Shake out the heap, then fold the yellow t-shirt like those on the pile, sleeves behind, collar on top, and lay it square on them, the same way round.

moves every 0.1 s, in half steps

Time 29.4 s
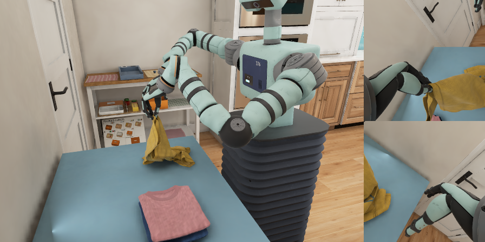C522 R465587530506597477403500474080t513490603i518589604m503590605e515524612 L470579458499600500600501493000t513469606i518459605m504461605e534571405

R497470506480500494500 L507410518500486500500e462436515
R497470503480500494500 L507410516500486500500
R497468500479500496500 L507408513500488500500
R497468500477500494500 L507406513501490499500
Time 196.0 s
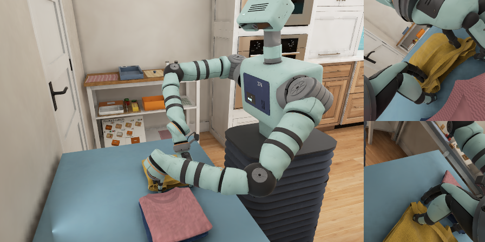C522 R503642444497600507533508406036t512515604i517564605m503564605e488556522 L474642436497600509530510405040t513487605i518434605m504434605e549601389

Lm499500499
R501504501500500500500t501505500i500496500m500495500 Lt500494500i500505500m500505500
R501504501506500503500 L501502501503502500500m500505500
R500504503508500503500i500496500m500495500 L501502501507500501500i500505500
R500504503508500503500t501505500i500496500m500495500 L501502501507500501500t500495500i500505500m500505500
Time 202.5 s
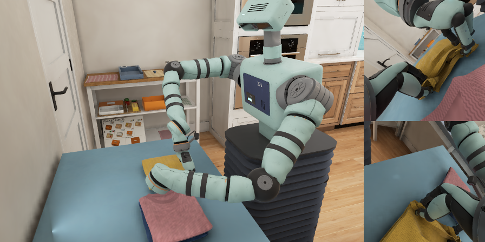C522 R501642446494599515532516407000t513526604i518539604m503539606e489553520 L473642438490594533528535410007t513471605i518452606m503451605e553607390

L500502506513500504500t500494500m500506500
L500502506t500499500i499507499m500506500
L500502506501500501500i499502499m500507499
L500504506m500508499
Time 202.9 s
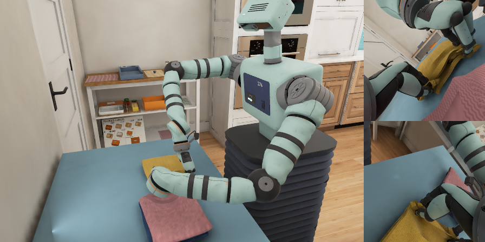C522 R502642446494599515532516407000t513526604i518539604m503539606e489554520 L473642438488592537527539412004t512472605i518456606m503455607e554608392

Lt500495499i500503499m501505499
Lt501484495i499511496m501506496
Lt503474490i498517492m501509494
Lt504467485i497522489m501512493
Lt504468485
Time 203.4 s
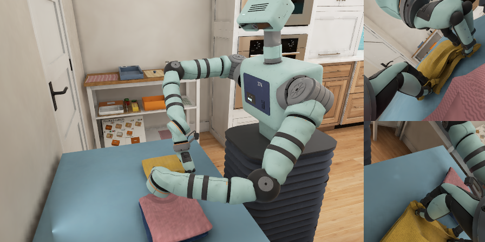C522 R502642446494599515532516407000t513526604i518539604m503539606e489554520 L473642438488592537527539412002t512471605i518457606m503456606e554608392

hold
hold
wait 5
R501494504499500499500 L500494503497500497500
R501484504497500497500 L501484504493500496500
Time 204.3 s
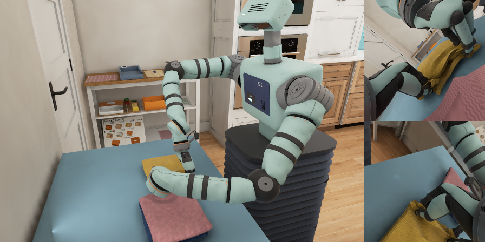C522 R502642446494599515532516407000t513526604i518539604m503539606e488553520 L473642438488592537527539412002t513470605i518457606m504456607e553608391

R501476504496500499500 L500474506489500497500
R503466506496500499500i497483491 L500464506489500497500
R503462506496500499500 L503462506489500497500
R503464506496500499500t503529487i497482490 L503464506489502497500
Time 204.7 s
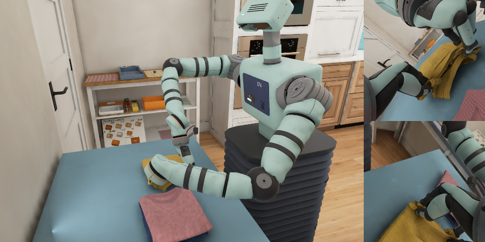C522 R501636447496599512533513406000t514527604i518539604m503538606e488550524 L473636439491595529528530409002t513471605i518457606m504456606e552604389

R501470504 L500468506492502497500
R500476503497500500500 L499474504493500499500
R500486503 L501486501496500499500
R503494503 L501494501499500499500
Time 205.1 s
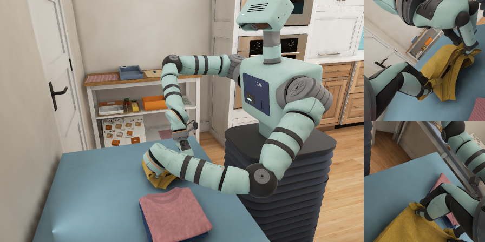C522 R501631447496599510533511406000t514527604i518539604m503538605e487547526 L473631439492597523528525407002t513471605i518457606m504456606e550600387

hold
hold
hold
hold
L513508510490492496500
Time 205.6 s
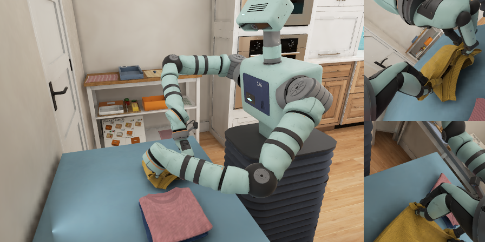C522 R501631447496599510533511406000t514527604i518539604m503538605e487547526 L473631440493597522530523407002t513471605i518457606m504456606e549600387

L521518516479486493500
L520522517476484493500
L514524514477482491500
L510528510479484490500
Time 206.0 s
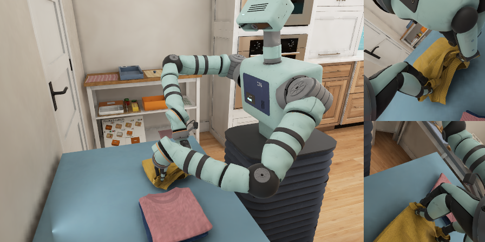C522 R501631447496599510533511406000t514527604i518539604m503538605e487547526 L477637442498600504542505410002t512471605i518457606m504457606e550600386

L507530507480486491500
L504518504489492494500
hold
hold
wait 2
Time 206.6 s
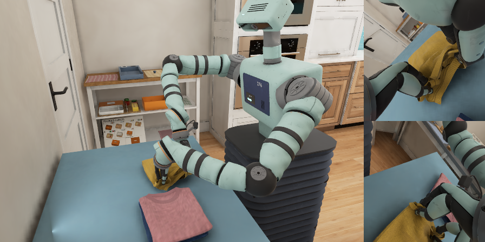C522 R501631447496599510533511406000t514527604i518539604m503538605e487547526 L477641442502600497547497412002t512471605i518458606m504457606e549599387

L501498501497500500500
L501500501492500497500t503472488i497517492m499507495
L501500501487500493500t502491496i499500499m499494499
L503498500486500491500t501510499i500482501m499480501
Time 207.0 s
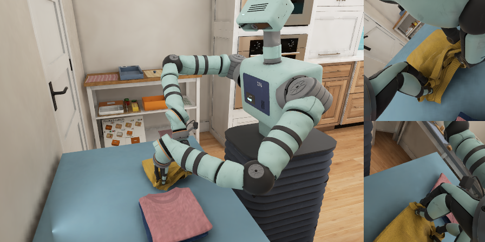C522 R501631447496599510533511406000t514527604i518539604m503538605e487547526 L477641442503600493547493412002t512471605i519457606m503456606e547598387

L503496497487500493500t501516499i499479500m501483500
L504498499t500519500i499480499m501485499
L506498497t500510500i499483497m501486498
L506498494501500501500i499487497m500489499
